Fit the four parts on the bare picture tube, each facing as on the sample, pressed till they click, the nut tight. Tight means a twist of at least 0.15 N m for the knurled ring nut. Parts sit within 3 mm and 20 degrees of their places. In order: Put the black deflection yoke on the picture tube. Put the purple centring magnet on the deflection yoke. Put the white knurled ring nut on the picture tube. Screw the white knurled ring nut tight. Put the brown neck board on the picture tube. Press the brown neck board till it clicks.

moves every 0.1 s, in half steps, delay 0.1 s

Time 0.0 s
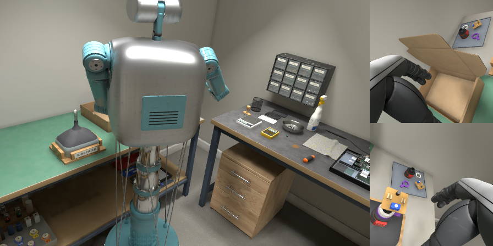C527 R503641663500600500466500594096t515488623i521606624m504606625e564626602 L428635615500600500534500406096t515512623i521394624m504394625e423641548

hold
L486498502
L466494504
L440488509
L417484514e439488516
L403482516e405480515
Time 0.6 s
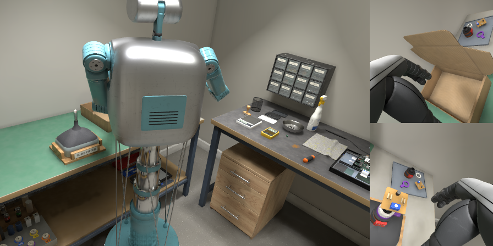C527 R503641663500600500466500594096t515488623i521606624m504606625e564626602 L417633617500600500534500406096t515512623i521394624m504394625e415640550

L396480517e387472507
L396478517e384464498
L396478514e403462495
L396478514e429468494
L397480516
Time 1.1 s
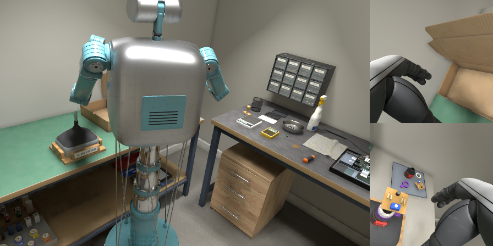C527 R503641663500600500466500594096t515488623i521606624m504606625e564626602 L388627621500600500534500406096t515512623i521394624m504394625e389631550

L399480517
L396480517
L397480516
L400480516
L415484514
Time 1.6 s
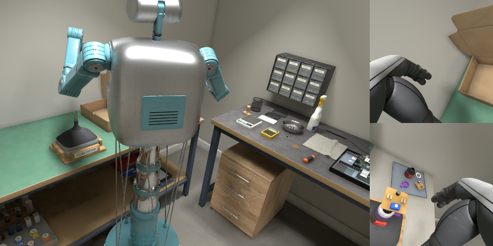C527 R503641663500600500466500594096t515488623i521606624m504606625e564626602 L361621626501600500534499406096t515512623i521394624m504394625e377622552

L435488509
L460492504
L483496502
hold
hold
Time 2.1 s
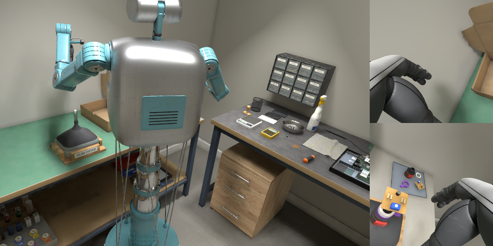C527 R503641663500600500466500594096t515488623i521606624m504606625e564626602 L351620627500600500534500406096t515512623i521394624m504394625e373618552

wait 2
R500498500
Re498506504 L501498501e500504506
Re498512507 Le497508508
Re498514510 L500498500e495510510
Re498514513 Le495510510
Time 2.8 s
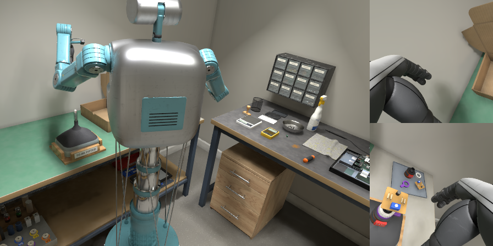C527 R503641663500600500466500594096t515488623i521606624m504606625e563628603 L351619627500600500534500406096t515512623i521394624m504394625e373619553

Re497516514 Le494512511
R500498500e495520515 Le492514512
Re495522518 Le492514515
Re494524520 Le492516518
Re492524521 Le492516518
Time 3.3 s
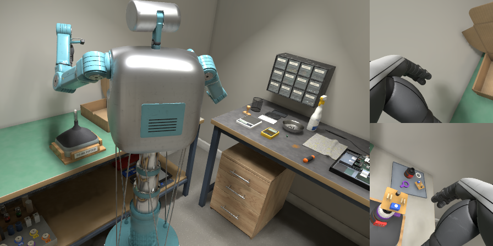C527 R503641663500600500466500594096t515488623i521606624m504606625e563632606 L351619627500600500534500406096t515512623i521394624m504394625e372622556

Re491524522 Le492516518
Re492524524 L500498500e491514519
Re491524525 Le491516519
Re489524526 Le491514519
Re489524526 Le491514519
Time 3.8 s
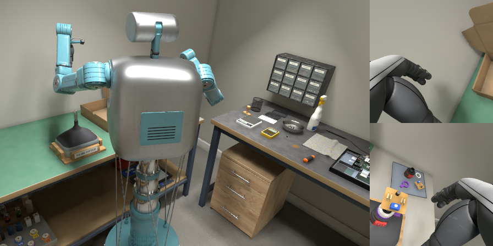C527 R503641663500600500466500594096t515488623i521606624m504606625e560640614 L351619627500600500534500406096t515512623i521394624m504394625e369627562

Re488522528 Le483510511
Re486522526 Le470504500
Re489520526 Le466500493
Re498512527 Le466500493
Re510502529 Le470500495
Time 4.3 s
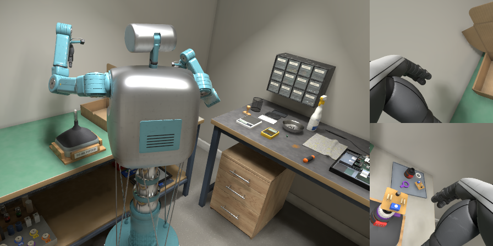C527 R503641663500600500466500594096t515488623i521606624m504606625e557645621 L351619627500600500534500406096t515512623i521394624m504394625e362629563

Re517496528 Le476500498
Re517494525 Le477502499
Re513496523 Le482502501
Re509498522 L500502500e484504504
R500502500e508498517 Le486504502
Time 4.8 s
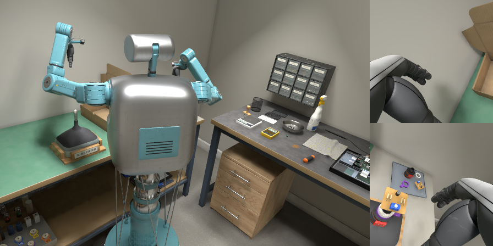C527 R503641663500600500466500594096t515488623i521606624m504606625e561644628 L351619627500600500534500406096t515512623i521394624m504394625e356629563

Re507498513 Le490502501
Re507498510 Le492500500
hold
R500502500e503500506 L500502500e497502500
hold
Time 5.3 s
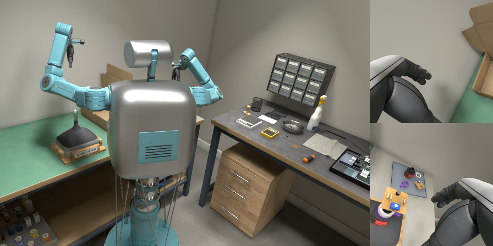C527 R503641663500600500466500594096t515488623i521606624m504606625e562644630 L351619627500600500534500406096t515512623i521394624m504394625e354629563

hold
hold
hold
hold
hold
Ri501500500m501500500
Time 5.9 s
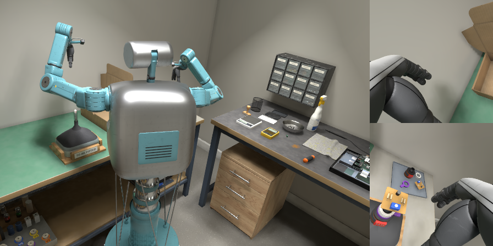C527 R503641663500600500466500594096t515488623i522605624m505606625e562644631 L351619627500600500534500406096t515512623i521394624m504394625e354629563

Ri502500500m502500500
hold
hold
Ri501500500
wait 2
R499488490e507482502
R497474476e514460503
R494456462500502500500e518438505
R491446452e515422505
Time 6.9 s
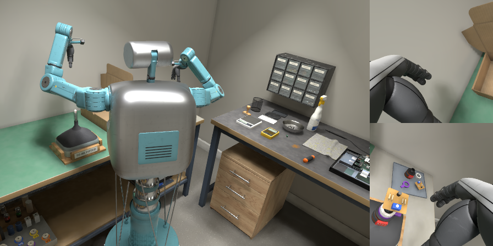C527 R503637660500600500466500594096t515488623i524605624m506606625e565636631 L351620627500600500534500406096t515512623i521394624m504394625e354629563

R489442447500502500500e514414501
R491444449500504500500e511420498
R493452457e504432496
R497466470e503452494
R498482486e500476497
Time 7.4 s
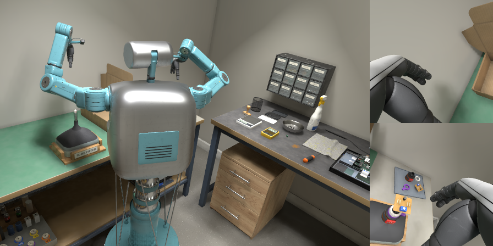C527 R501624648500600501468499595096t515488623i524605624m506606625e567619631 L351620627500600500534500406096t515512623i521394624m504394625e354629563

hold
R500500500
hold
hold
B499498505
B499495513
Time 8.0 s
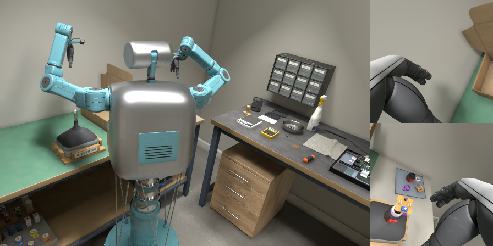C527 R500622646500600500468500595096t515488623i524605624m506606625e567616631 L351620627500600500534500406096t515512623i521394624m504394625e354629562

B498491521
B497488530
B496485539
B495482546
B495478553
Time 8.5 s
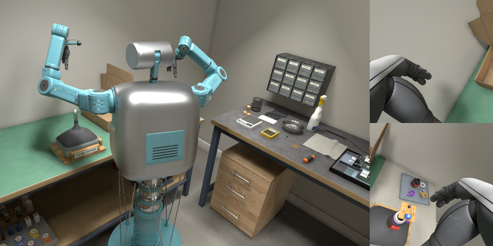C527 R493622648500600500458500591096t515488623i524605624m506606625e560616642 L347620612500600500545500410096t515512623i521394624m504394625e358629547

B495476560
B494474565
B494472570
B494470574
B493469577
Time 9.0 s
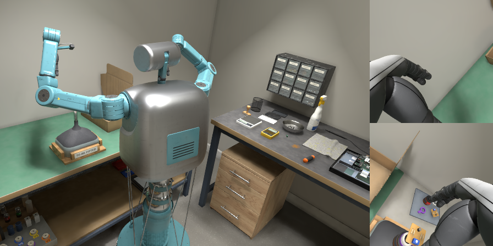C527 R479622650500600500439500579096t515488623i524605624m506606625e547616658 L345620584500600500563500422096t515512623i521394624m504394625e368629524

B493468578
B493468579
B494468579
B494469579
B494470577
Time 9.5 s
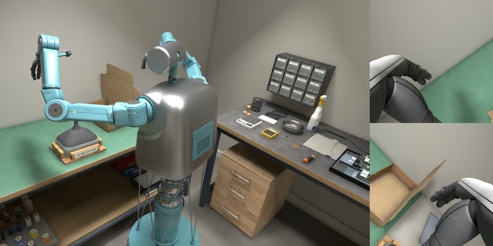C527 R458622648500600500416500555096t515488623i524605624m506606625e517616678 L353620540500600500585500447096t515512623i521394624m504394625e398629489

B493471573
B493472569
B494474564
B495476558
B496479552
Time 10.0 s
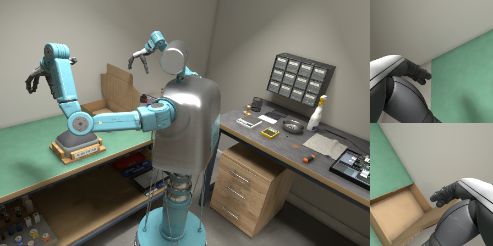C527 R443622640500600500405500530096t515488623i524605624m506606625e492616685 L370619509500600500596500472096t515512623i521394624m504394625e426629472

B496482545
B496486537
B497489529
B498492520
B499495511
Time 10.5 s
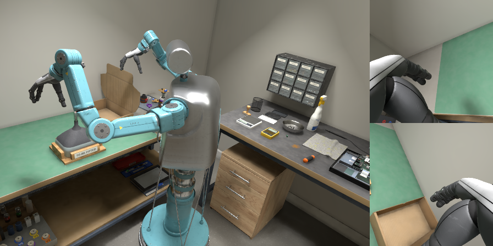C527 R435622635500600500401500516096t515488623i524605624m506606625e479616686 L382620494500600500599500487096t515512623i521394624m504394625e441629466

hold
hold
hold
hold
hold
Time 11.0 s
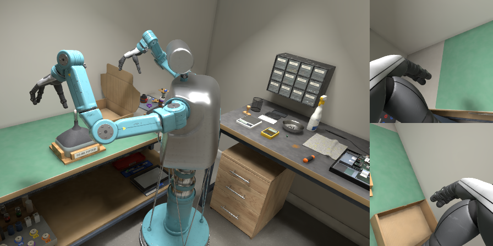C527 R434622634500600500401500515096t515488623i524605624m506606625e478616687 L383620493500600500599500488096t515512623i521394624m504394625e442629466

R502502523t500504501i500493501m500496500e528498518
R502506547t500509501i500487501m500490500e555496533
R504510575500502500500t500511501i500486501m500488500e583498546
R505512594500504500500t500513500i500489500m500488500e589510543
R506512604t500512500i500489500m500488500e592516538
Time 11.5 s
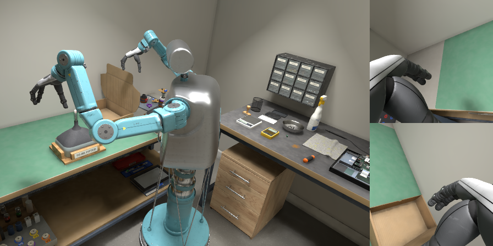C527 R435624649500600501401500516078t515500624i524590626m506594625e493616695 L383620493500600500599500488096t515512623i521394624m504394625e442629466

R506514606500502500500t500512500i500489500m500488500e585520527
R507514608500502500500t500513500i500489500m501488500e583518522
R506514606501504501500t500511500i500495500m501489500
R506514606t500504500i500496500m500495500
R506514606500502500500t500503500m500496500
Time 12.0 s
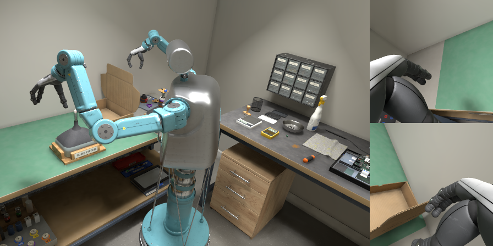C527 R436627675500600501402499518047t515516624i524578626m507578625e511620700 L383620493500600500599500488096t515512623i521394624m504394625e442629466

R506514606500504500500i500497500
R506514606t501512498i500492498m500493498
R506514606501502501500t500501500i500499500m500499500
R506514606501502501500i500502500m500501500
R506514606501504501500
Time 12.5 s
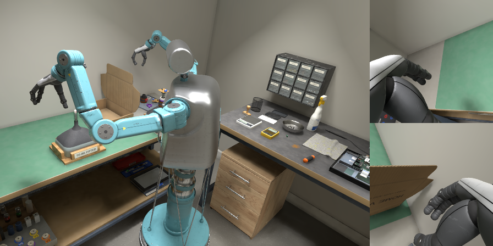C527 R438631704499600500402499520037t516522624i524573625m507573625e522621701 L383620493500600500599500488096t515512623i521394624m504394625e442629466

R506514606
R506516606500504500500
R504520605500504500500
R503532601503504500500
R505546594503504500500
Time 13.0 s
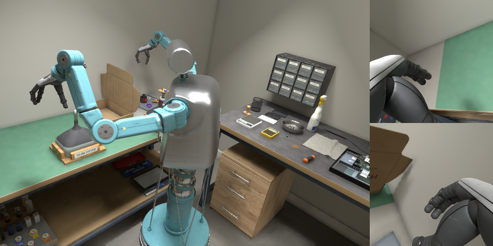C527 R439636733499600499403499524043t515518624i524576625m507576625e520621701 L383620493500600500599500488096t515512623i521394624m504394625e442629466

R502566579503504500500
R502582564501504501500
R501594545
R502602528
R501606516500504500500
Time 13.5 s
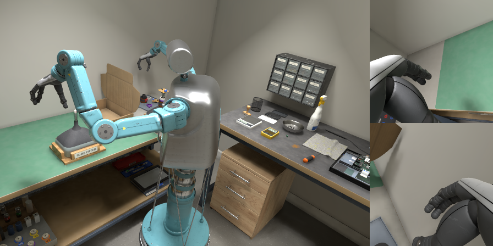C527 R440660751499600500403499526043t515518624i524576625m507576625e517625701 L383620493500600500599500488096t515512623i521394624m504394625e442629466

R501606510
R500604508
R498600507501502501500
R498582504501504501500
R501560504
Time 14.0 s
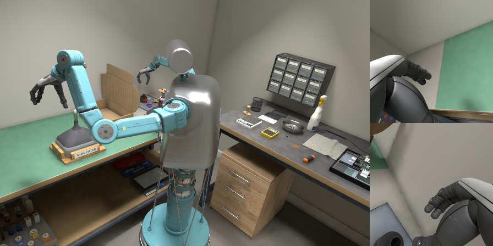C527 R440686753498600500404498529043t515518624i524576625m507576625e517630700 L383620493500600500599500488096t515512623i521394624m504394625e442629466

R501530501
R500510500
hold
hold
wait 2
R503520497
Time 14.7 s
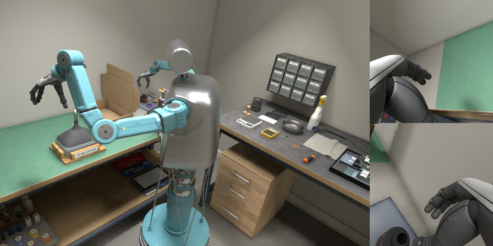C527 R440690754498600501404498529043t515518624i524576625m507576625e516631700 L383620493500600500599500488096t515512623i521394624m504394625e442629466

R506542495500502500500
R507558493499504499500
R509562495500504500500
R507556496
R504546499e492512497
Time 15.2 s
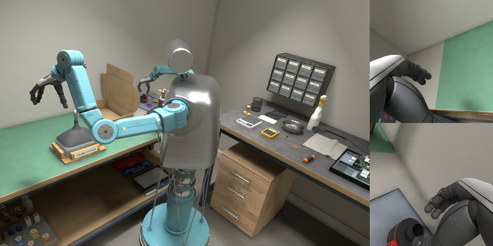C527 R442704752498600500405498531043t515518624i524576625m507576625e516635700 L383620493500600500599500488096t515512623i521394624m504394625e442629466

R500534500e485508498
R497524500e489510497
R500512500
hold
R500500500
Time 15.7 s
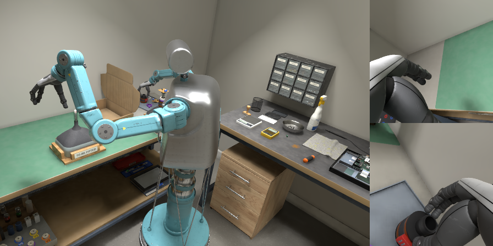C527 R442710752498600501405498532043t515518624i524576625m507576625e514637699 L383620493500600500599500488096t515512623i521394624m504394625e442629466

Rt500503500i500497500m500498500
Rt500505500i500495500m500495500
Rt500505500
Rt500505500i500495500m500495500
Rt500499500i500499500m500495500
Rt500499500i500500499m500495500
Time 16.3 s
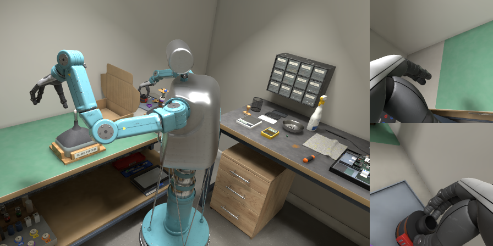C527 R442710752498600501405498532035t515521625i524572626m507571625e514637699 L383620493500600500599500488096t515512623i521394624m504394625e442629466

Rm500495500
Ri500501500m500495500
Ri500502501m500495500
Rm500495500
Rm500495500
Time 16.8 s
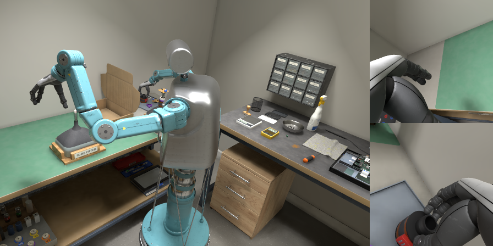C527 R442710752498600501405498532033t515520625i524573625m507563625e514637699 L383620493500600500599500488096t515512623i521394624m504394625e442629466

Rt500505499i500498499m500499499
Rt500511498i500495499m500498498
Rt501516497i499494499m499497498
hold
hold
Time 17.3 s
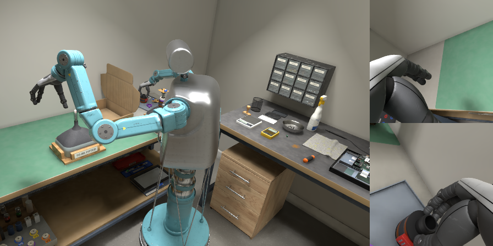C527 R442710752498600501405498531030t515522624i524569625m507563625e514637699 L383620493500600500599500488096t515512623i521394624m504394625e442629466

Rm500494498
hold
hold
R500490500
R500478500
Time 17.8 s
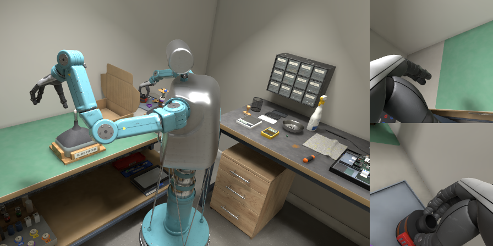C527 R442710752498600501405498531028t516523624i523568625m506564625e514637699 L383620493500600500599500488096t515512623i521394624m504394625e442629466

R500460500t500513498i500497500m500492498
R500446497
R496430490500502500500
R494422481
R491410476499502499500
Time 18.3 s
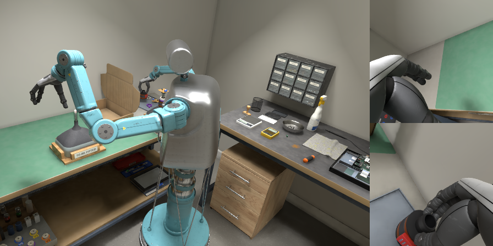C527 R441696751498600501405498532027t515524625i523567625m507564626e520629700 L383620493500600500599500488096t515512623i521394624m504394625e442629466

R490402471499502499500
R488396470500502500500
R490396468500502500500
R490396468500502500500t502513497i500498499m499491496
R488396470499502501500
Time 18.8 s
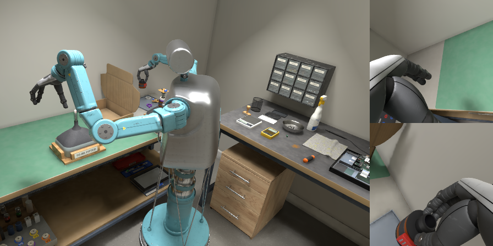C527 R439670743499600501406499534027t515524625i523567625m507564626e525623701 L383620493500600500599500488096t515512623i521394624m504394625e442629466

R487396468499502501500
R489396467500502500500
R490396468500502500500
R487398468499502499500
R486400464499502499500
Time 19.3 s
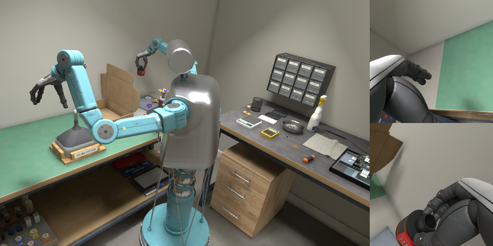C527 R436642734499600501407499536027t516523625i524567625m506564625e518623701 L383620493500600500599500488096t515512623i521394624m504394625e442629466

R483402458500502500500e444488495
R481408447500502500500e447478492
R477418434500502500500
R471436421500504500500
R467452411
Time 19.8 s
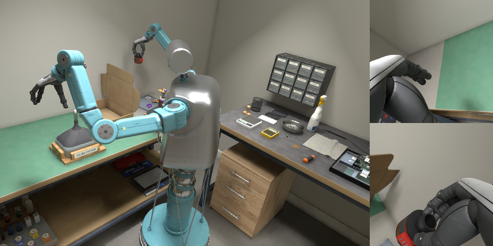C527 R431617720499600500408499539027t516523625i524567625m506563625e503618698 L383620493500600500599500488096t515512623i521394624m504394625e442629466

R466470404500502500500
R464484400500502500500
R464494400499504499500
R463498398e455490481
R463500398500502500500e465476483
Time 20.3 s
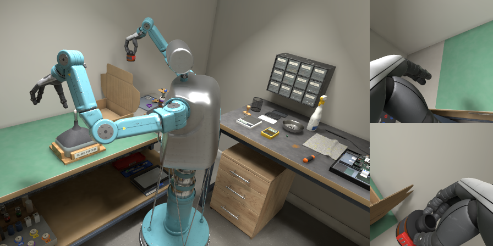C527 R421612694499600500409499542027t516523625i524567625m506563625e491616694 L383620493500600500599500488096t515512623i521394624m504394625e442629466

R463498398500502500500e471466483
R464498400e466464477 Le501500499
R463498398499502499500e462464470
R463500398e460462466
R463498398499502501500e461454460
